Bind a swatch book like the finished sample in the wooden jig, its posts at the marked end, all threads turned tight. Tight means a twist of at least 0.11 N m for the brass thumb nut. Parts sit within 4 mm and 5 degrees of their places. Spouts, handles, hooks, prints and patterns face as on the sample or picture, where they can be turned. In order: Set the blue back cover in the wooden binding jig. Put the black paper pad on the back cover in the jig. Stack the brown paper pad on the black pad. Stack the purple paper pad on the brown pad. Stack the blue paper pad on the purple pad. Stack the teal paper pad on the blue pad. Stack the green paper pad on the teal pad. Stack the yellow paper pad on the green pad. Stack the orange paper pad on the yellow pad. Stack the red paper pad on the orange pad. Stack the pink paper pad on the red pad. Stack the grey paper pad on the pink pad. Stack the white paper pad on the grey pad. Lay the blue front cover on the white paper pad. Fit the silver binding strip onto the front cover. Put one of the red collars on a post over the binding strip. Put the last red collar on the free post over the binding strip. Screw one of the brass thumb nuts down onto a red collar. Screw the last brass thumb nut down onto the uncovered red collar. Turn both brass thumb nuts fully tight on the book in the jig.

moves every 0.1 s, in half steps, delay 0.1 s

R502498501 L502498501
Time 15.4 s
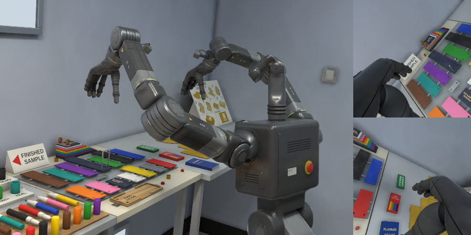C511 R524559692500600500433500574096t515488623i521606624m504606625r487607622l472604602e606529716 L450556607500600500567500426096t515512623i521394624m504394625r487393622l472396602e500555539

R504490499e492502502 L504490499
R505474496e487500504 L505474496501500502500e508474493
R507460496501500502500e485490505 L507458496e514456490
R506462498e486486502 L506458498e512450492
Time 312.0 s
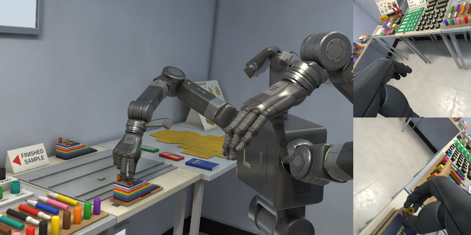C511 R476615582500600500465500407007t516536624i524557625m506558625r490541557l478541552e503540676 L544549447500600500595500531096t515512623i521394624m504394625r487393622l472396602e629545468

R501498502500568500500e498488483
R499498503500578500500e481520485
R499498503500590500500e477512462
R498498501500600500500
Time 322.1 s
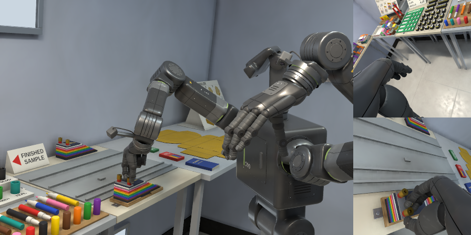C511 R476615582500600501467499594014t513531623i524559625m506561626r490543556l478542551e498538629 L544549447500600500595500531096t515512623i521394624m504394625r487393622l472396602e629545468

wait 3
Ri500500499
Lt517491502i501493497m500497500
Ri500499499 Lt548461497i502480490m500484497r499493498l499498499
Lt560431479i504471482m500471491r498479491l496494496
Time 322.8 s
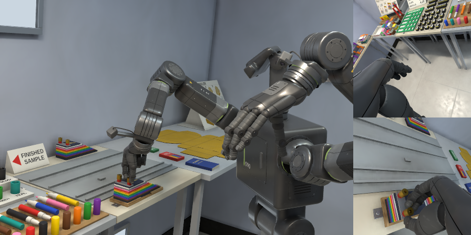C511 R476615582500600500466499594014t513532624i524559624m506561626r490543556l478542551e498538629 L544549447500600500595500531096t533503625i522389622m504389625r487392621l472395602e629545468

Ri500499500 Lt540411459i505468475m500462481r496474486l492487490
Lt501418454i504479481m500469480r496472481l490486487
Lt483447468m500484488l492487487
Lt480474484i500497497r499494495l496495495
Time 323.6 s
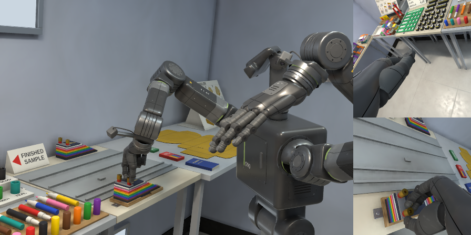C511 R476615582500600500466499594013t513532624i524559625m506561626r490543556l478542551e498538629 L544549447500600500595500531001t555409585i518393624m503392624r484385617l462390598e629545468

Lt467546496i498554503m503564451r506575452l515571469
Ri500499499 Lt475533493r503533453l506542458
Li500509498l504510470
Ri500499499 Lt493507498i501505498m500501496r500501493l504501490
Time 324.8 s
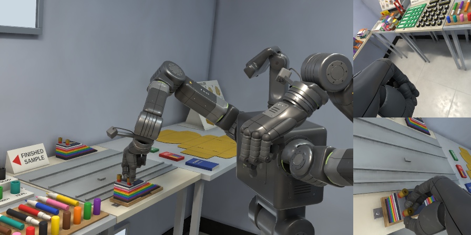C511 R476615582500600500466499594013t513532624i524559625m506561626r490543556l478542551e498539629 L544562444498600506593500536000t521456580i517452625m506456575r490460566l477461560e631557464

L461594517511500504500e484582477
L444596536509504505500e470590475
L427592560508508507500e455592477
L411578586505514511500e438588479
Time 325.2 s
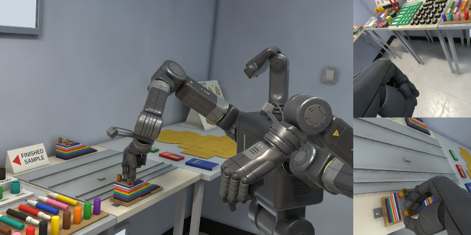C511 R476614582500600500466500594013t513532624i524559625m506561626r490543556l478542551e499538629 L533581451494599512594502534000t521456580i517452625m506456575r490460566l477461560e625574459

L400566610504520512500e425578484
L396542632498526514500e412562488
Ri499498500 L401528652495530516500e399548494
L412512661493532517500e402532500
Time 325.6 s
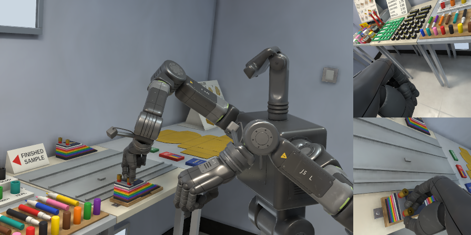C511 R476615582500600500466499594013t513532624i524558625m506561626r490543556l478542551e499538629 L512592476487598514598510518000t521456580i517452625m506456575r490460566l477461560e607588457

R502498504 L429500667491534518500e400518505
L445490663490534521500e406504509
Ri500499499 L462486653487532520500e414496511
Ri500500499 L476484637488530517500e424488513
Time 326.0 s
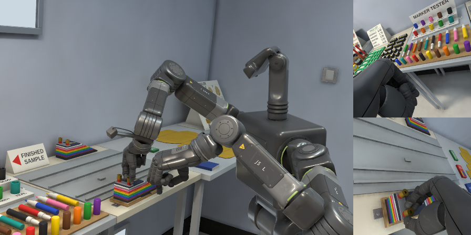C511 R476615582500600500466499594013t513532624i524557625m506561626r490543556l478542551e499538629 L499592508478597510597523494000t521456580i517452625m506456575r490460566l477461560e587589458

L490486614490526516500e438484515
L497490593493520512500e451484513
L501492566495514509500e465488511
L502494539496510504500e480492505
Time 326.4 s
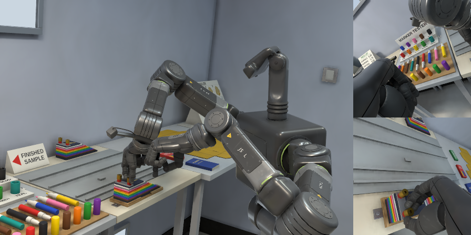C511 R476615582500600500466499594013t512532624i524558624m506561626r490543556l478542551e499538628 L498590527471595508593530478000t521456580i517452625m506456575r490460566l478461560e576586461

hold
hold
hold
Ri501500501
hold
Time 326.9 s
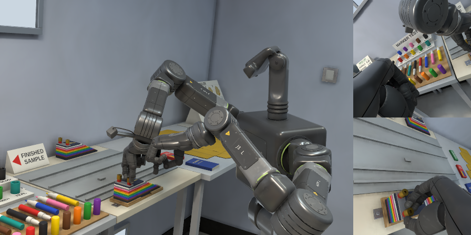C511 R476615582500600500466499594013t512532624i524558625m506561626r490543556l478542551e499538628 L498590529470595508592531475000t521456580i517452625m506456575r490460566l478461560e575586461

L503496505
L503494505
hold
hold
hold
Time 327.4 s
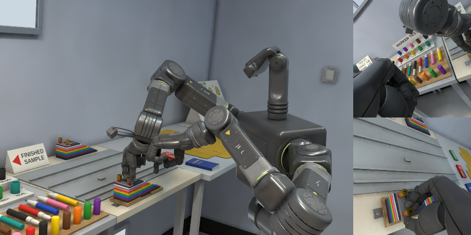C511 R476615582500600500466500594013t512532624i525558625m506561626r490543556l478542551e499538628 L498589529470595508592531476000t521456580i517452625m506456575r490460566l478461560e575586461

R501498502500488500500t501499500i499504500m500503500r500499502l500499501 L504504518
R502498504500472500500i499505500r500500503l500499504 L510512533
R502498504500450500500t502499500r500499504l500499503 L513518545
R502498504498432501500t502499500l501499505 L514518547
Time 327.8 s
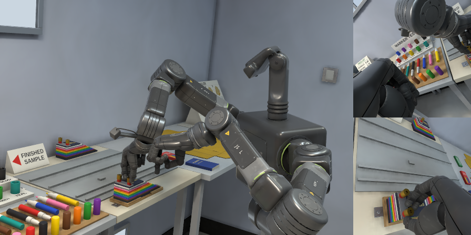C511 R476615582500600501450499587017t513531624i524563625m506564626r490542559l478540554e499537631 L499591534470595508592531476000t521456580i517452625m506456575r490460566l478461560e572586463

R502498504498412501500i500501500m500500499r500497504l501499504e503482556 L512518547501502502500
R502498504500398500500r500498504l501499504 L511518546501504502500
R502496504500390500500 L513518545501506502500
R503498501499388498500r500500502e501506602 L514518547502506504500
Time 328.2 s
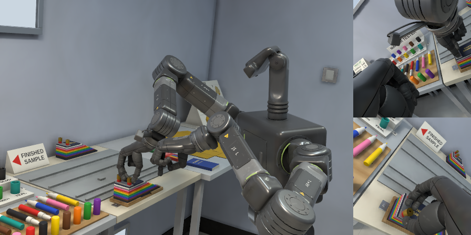C511 R476615583500600500407499536018t515530624i524563625m505563624r490540564l479539559e499534645 L501595543470595509591532474000t521456580i517452625m506456575r490460566l478461560e567589465

R500500500499388498500m501501501r500500502l500500501 L512518547502506504500
R500502500500388500500m501503501e505528614 L511518546502508504500
R500502500499390498500m501505502 L510516542502508504500
R502502499499394498500i499495499e509542594 L510516542502508504500
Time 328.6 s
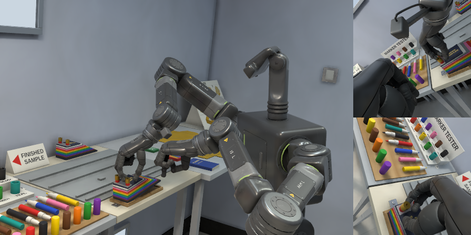C511 R476615582500600501408500460019t515530624i524565625m506563625r490540565l479539559e500539667 L503599552468594512589535470000t521456580i517452625m506456575r490460566l478461560e562592469

R500498500497406499500i500499500 L509516545504508503500
R501496502497418499500m500499500e508530552 L509514545504510503500
R501496502497424499500 L507512546502510504500
R500498500498426501500e489556528 L507514555503512505500
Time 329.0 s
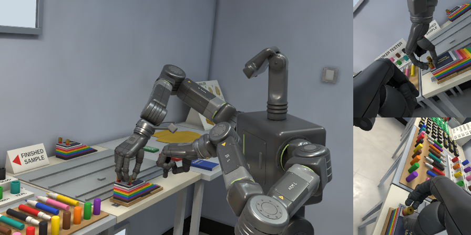C511 R476614582500600500448500415019t515530624i524564625m506564626r490540566l479539560e501546678 L505603562467593515586537465000t521456580i517452625m506456575r490460566l478461560e556596473

R500500500498426501500e477588520 L504516567504514507500
R498500501500424500500 L504520576504516507500
R499500503500414500500e469606491 L502522586504520509500
R500496500500406500500e464602469 L502522595506522508500e459532556
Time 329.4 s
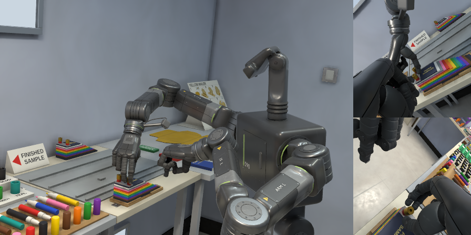C511 R475614582500600500499500400018t515530624i524564625m506564625r490540566l479539560e496563680 L505607577464591522579542456000t521456580i517452625m506456575r490460566l478461560e548602482

R503500501500398500500 L496524600507524510500e459534562
R504496498498390501500 L489526604507524510500e463536565
R504498498498386501500 L473526594505522511500e470534562
R501498497500388500500 L455524580504520509500e476522552
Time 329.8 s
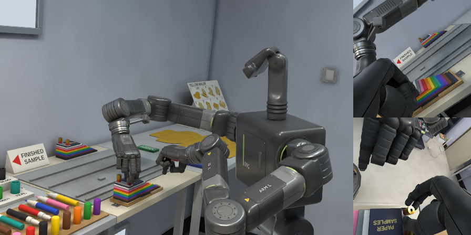C511 R475615583501600499567499425018t515530624i524564625m506564625r490540566l479539560e490574667 L502612598463588531569548446000t521456580i517452625m506456575r490460566l478461560e540608495

R503500496501388502500e478496393 L443526566506516508500e481518543
R503500496501388502500 L439530557505514506500e485516537
R502500499501388502500e493484396 L451532542504508504500e492516529
R502500499501390502500e501460403 L469532524502504504500e501518520
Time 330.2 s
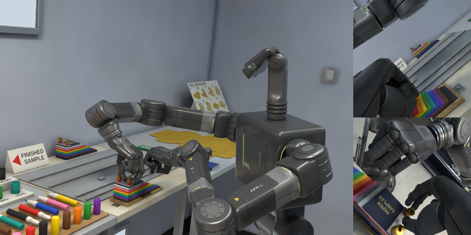C511 R475615582501600499600499493018t515530624i524564625m506564625r490540566l479539560e486573647 L490618610463585537561552441000t521456580i517452625m506456575r490460566l478461560e537611503

R504500498502398504500e508444418 L486532512
R502498499502410504500e514438433 L495532503
R502500499501430502500e514450451 L498528501
R500500500501452502500e511466468 L500518500
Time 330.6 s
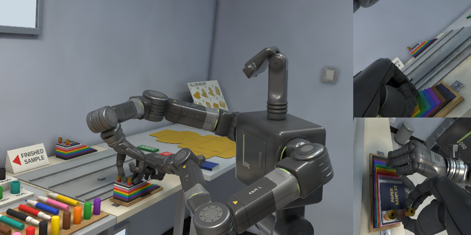C511 R476615582501600500585499553018t515530624i524564625m506564625r490540566l479539560e489562633 L488625612462585537560553440000t521456580i517452625m506456575r490460566l478461560e538615505

R501500502501472502500 L502514499
R501498502 L502512499i500501500
L502512499
R502500499500500500500 L500514500
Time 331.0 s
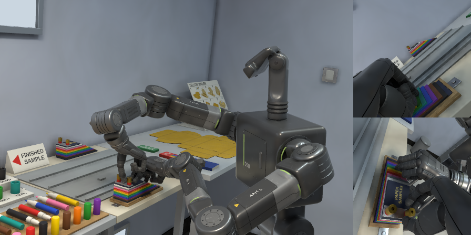C511 R476616582500600500577500564018t515530624i524564625m506564625r490540566l479539560e489560632 L488626612462584538560554441000t521456580i517451625m506456575r490460566l478461560e539617504

hold
L500514500
Li500503499
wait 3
Li500504499
R502496499
hold
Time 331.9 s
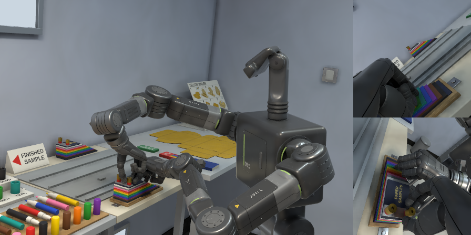C511 R476616582500600500577500564018t515530624i524564625m506564625r490540566l479539560e489560631 L488627612461584538560554441000t521456580i517450625m506456575r490460566l478461560e539617504

Li501505498
hold
hold
R500498500500498500500e504492498 Li500504499
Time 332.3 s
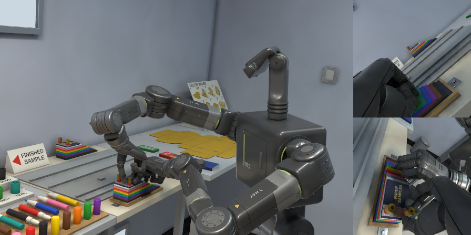C511 R476616582500600500577500564018t515530624i524564625m506564625r490540566l479539560e489560631 L488626612461584538559555441000t521456580i517450625m506456575r490460566l478461560e539617504

R500498500500496500500e504490494
R499498498500494500500e503494492
R500498500500492500500e504492494 Li501507497
R501500502500490500500 Li501508497
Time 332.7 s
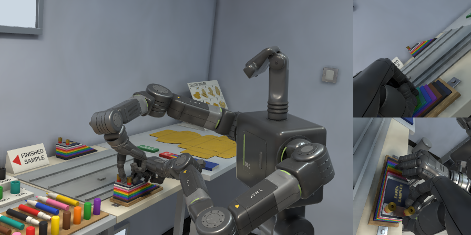C511 R475616582500600501575499566018t515530624i524564625m506564625r490540566l479539560e490558630 L488627612461584538560554441000t521456580i517450625m506456575r490460566l478461560e539617504

R501498502500490500500
R501498502500492500500 Li501509497
R502498499500494500500 Li501507498
Li501508497
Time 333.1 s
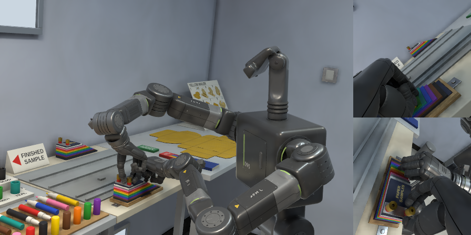C511 R475616582500600501571499571018t515530624i524564625m506564625r490540566l479539560e490558629 L488627612461584538559555441000t521456580i517451625m506456575r490460566l478461560e539617504

Li501508497
R501498502
Rt500504500i500495500m500495500 Li501506498
hold
Ri500495500m500495500
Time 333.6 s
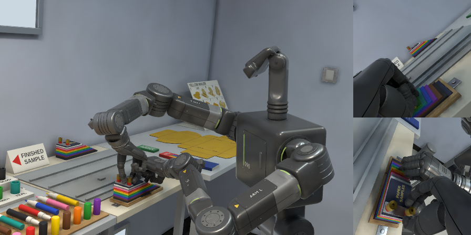C511 R475616582500600501570499571013t515533624i524560626m506561626r490540566l479539560e490558629 L488626612461584538560554441000t521456580i517452625m506456575r490460566l478461560e539617505

Rt500503501i500494500m500499500
Rt500503500i500495500 Li501507498
Rt500499500
Rt501507497i499497498m500494497l500500499
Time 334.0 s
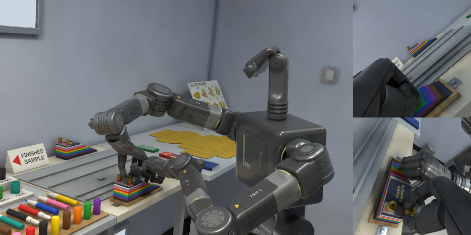C511 R475616582500600501570499571010t515534625i524557626m506560626r490540566l479539560e490558629 L488626612461584538560554441000t521456580i517452625m506456575r490460566l478461560e539617504

Rt501514495i498493497m499491496r500500498l500500497
Rt502520493i497491496m499489495r500500497l501500497 Li501508497
Rt501515495i498492497m499492497
Rt501512496i499493497m500494497r500500497l501501498
Rr500500497l501501498
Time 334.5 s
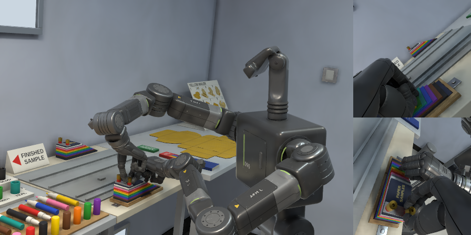C511 R475616582500600501570499571006t515536624i524556625m506558625r490540563l479539556e490558629 L488626612461584538559555441000t521456580i517452625m506456575r490460566l478461560e539617504

Rl500500498
Rm500494498r500500497l500500498
R500498500500506500500
R500498500500518500500r500501497l500501498
R501498502500538500500e497502513
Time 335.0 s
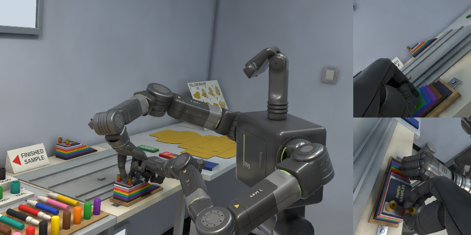C511 R475616582500600501572499569006t515536624i525556625m506558625r491540559l479540553e490558630 L488626612461584538560554441000t521456580i517452625m506456575r490460566l478461560e539617504

R501498502500560500500 Li501508497
R501498502500582500500m500493497r499501499l500501499e494502541
R503498501498598501500
R503496501498610501500e496492582
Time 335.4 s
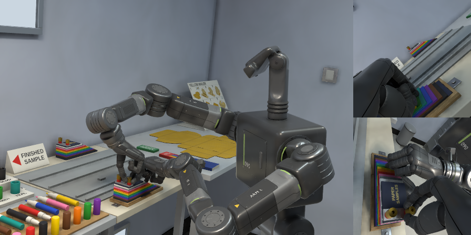C511 R475616582500600501596500529006t514536624i525556625m506559626r490541557l478541552e489559638 L488626612461584538559555441000t521456580i517452624m506456575r490460566l478461560e539617504

R503498501500614500500r500501499l500500499e499502597
R501498502500614500500
R500498500500614500500t503512496r500502499 Li501507497
R502496499500614500500t504511496i498494498e525482604
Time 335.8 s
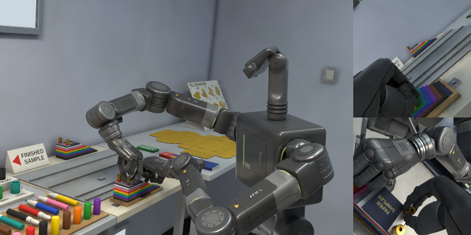C511 R475616582500600500588500453006t514536624i525556625m507559626r490542556l478541551e490559658 L488626612461584538560554441000t521456580i517453624m506456575r490460566l478461560e539617504

R502496499498614501500t504513495i497493497m499492496
R500498500498614501500t504511496i498494498m499493497e543450582
R500498500498612501500t504512496i498493498m499492497 L501516497
R499496498498600501500t504514495i498492497m500492496
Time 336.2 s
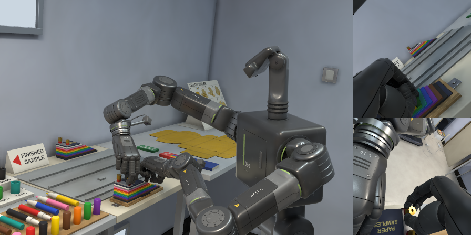C511 R476616582500600500529500404006t514536623i524556625m506558625r490543556l478541551e497549674 L488626612461584538559555441000t521456580i517452624m506456575r490460566l478461560e539617504

R501496497498582501500t504516495i498491497m500491496e543412497
R501498497500566500500t504516494
R499498498500560500500
R499498498500556500500t504514495i498493497m499492496e541418447
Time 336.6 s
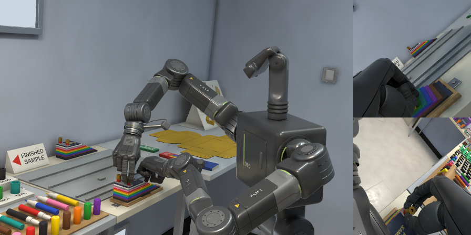C511 R476616582500600500475500403006t514536624i524555625m506558625r490543556l478541551e506531670 L488626612461584538559555441000t521456580i517452624m506456575r490460566l478461560e539617504

R500496500500550500500t504512496i498494497m499493497e528450462
R500498500500546500500e515472477
R500498500500544500500t505513496e510480479
R500498500500544500500e504490485
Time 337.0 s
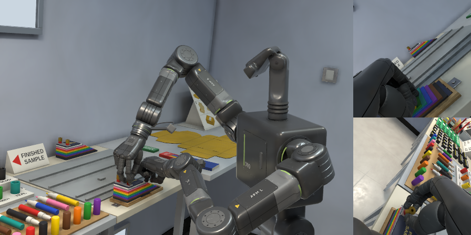C511 R476616582500600500444500417006t514536623i524556625m506558625r490543556l478541551e510524664 L488626612461584538559555441000t521456580i517452625m506456575r490460566l478461560e539617504

R499498498500548500500t505514495i498492497m500492496e492506493
R499498498500562500500e479524497
R497496499500568500500e471530492 Li502509497
R500496500500560500500t505515495e473528486
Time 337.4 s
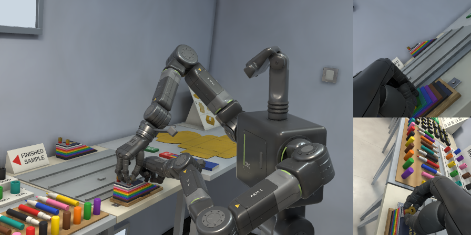C511 R476616582500600500418500443006t514536624i524556625m506558625r490543556l478541551e507527662 L488626612461584538559555441000t521456580i517452625m506456575r490460566l478461560e539617504

R500496500500540500500e480520487 Li502509496
R500496500501520502500t506518493i497491497m500491496 Li501509496
Rt504512496i498494498m500494497
R500496500500502500500t501503499i500499499m500499499
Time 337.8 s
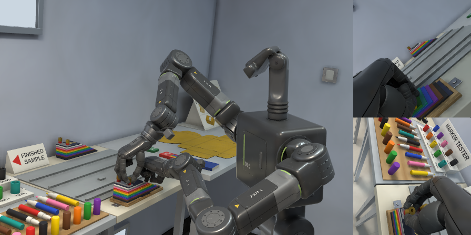C511 R476616582499600500406499465006t514536624i524555625m506558625r490543556l478541551e504529660 L488626612461584538559555441000t521456580i518452624m506456575r490460566l478461560e539617504

Rt500499500i500501500m500501500
Rt500499500i500501500m500502500
Rt500498500i500502500m500502500
Rt500498500i500503500m500503500
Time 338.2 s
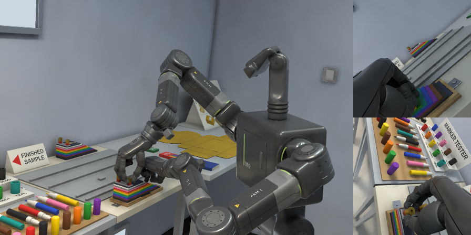C511 R476616582500600500406500465010t514533624i524557625m506560625r490543556l478541551e504529660 L488626612461584538559555441000t521456580i518452624m506456575r490460566l478461560e539617504

R501500502t500497500i500504500m500503500
Ri500503500
Rt501499500i500503500m500502500r500499502l501499502 Li501510496
Ri500502500r500498506l501498505
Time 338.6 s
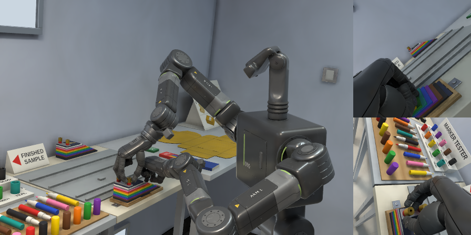C511 R476616582500600500406500465016t514531624i524561625m506563625r490543556l478541551e504529660 L488626612461584538559555441000t521456580i517453624m506456575r490460566l478461560e539617504

Rt501500500i499502500r500499504l500499504 Li502511495
Rt501499500r500497504l500499503
Rr500498504l500500502
Li502512495
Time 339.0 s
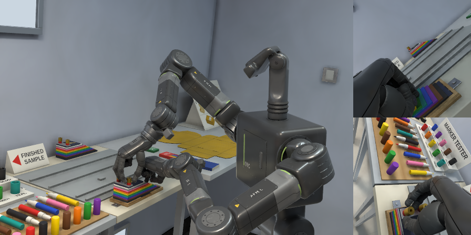C511 R476616582500600500406500465018t515530624i524563625m506564625r490540561l478540555e504529660 L488626612461584538559555441000t521456580i517453624m506456575r490460566l478461560e539617504

Ri500501500l500500502 Li503513494
Rr500500502
Rr500501501l500500502 Li501510495
Rr500501501
